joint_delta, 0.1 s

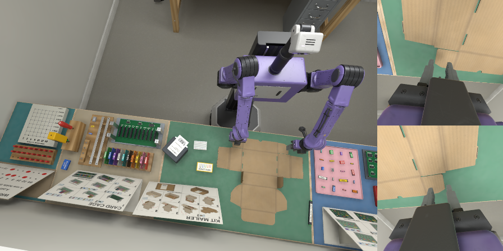R joints 165 -7 12 129 24 -39 16, 389 -152 59, 1 9 -100, -8 -99 -9, 32. L joints 161 -6 5 124 27 -44 2, 416 186 61, -1 -9 -100, -7 -99 9, 32. Torso joints 640. Base. Camera 660 -410 1243, -29 -3 -96, -6 100 -2

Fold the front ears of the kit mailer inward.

R485497500496498509496500 L487494501499498513498500 B500500500
